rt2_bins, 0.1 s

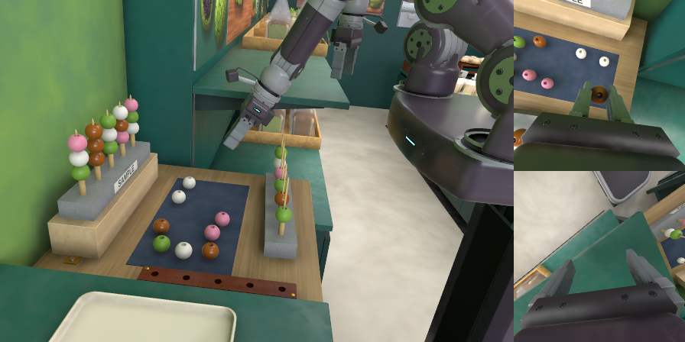R 219 -405 259, 0 0 -100, 43 90 0, 94. L 493 -137 119, 51 3 -86, 7 -100 1, 30. Base. Camera 393 740 450, 3 -91 -42, -99 -8 9

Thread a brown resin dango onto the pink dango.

0 128 128 128 128 128 128 0 114 130 138 129 128 127 255 128 128 128
